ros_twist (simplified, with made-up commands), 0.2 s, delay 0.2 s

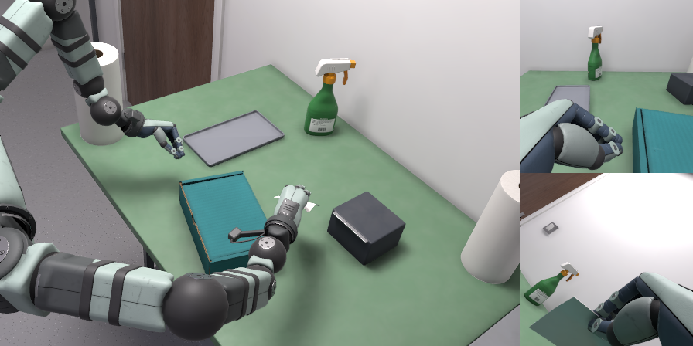R 643 -162 196, 62 49 -62, 50 36 79, 0, tips 12 30 104, 17 39 104, 3 42 105, -11 39 101. L 516 148 128, 28 -72 -63, -93 -37 2, 0, tips 12 -35 104, 18 -42 106, 4 -41 105, -11 -43 102. Base. Camera 78 -816 1017, 44 61 -66, 86 -51 10

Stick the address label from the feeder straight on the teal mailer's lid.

right_twist: {linear: {x: -0.083, y: 0.083, z: -0.010}, angular: {x: 0.05, y: -0.05, z: 0.68}}
right_gripper: {position: 0.000}
right_thumb: {thumb_x: 0.000, thumb_y: 0.000, thumb_z: 0.000}
right_index: {index_x: 0.000, index_y: 0.000, index_z: 0.000}
right_middle: {middle_x: 0.000, middle_y: 0.000, middle_z: 0.000}
right_ring: {ring_x: 0.000, ring_y: 0.000, ring_z: 0.000}
left_twist: {linear: {x: 0.000, y: 0.000, z: 0.000}, angular: {x: 0.00, y: 0.00, z: 0.00}}
left_gripper: {position: 0.000}
left_thumb: {thumb_x: 0.000, thumb_y: 0.000, thumb_z: 0.000}
left_index: {index_x: 0.000, index_y: 0.000, index_z: 0.000}
left_middle: {middle_x: 0.000, middle_y: 0.000, middle_z: 0.000}
left_ring: {ring_x: 0.000, ring_y: 0.000, ring_z: 0.000}
cmd_vel: {linear: {x: 0.000, y: 0.000}, angular: {z: 0.00}}
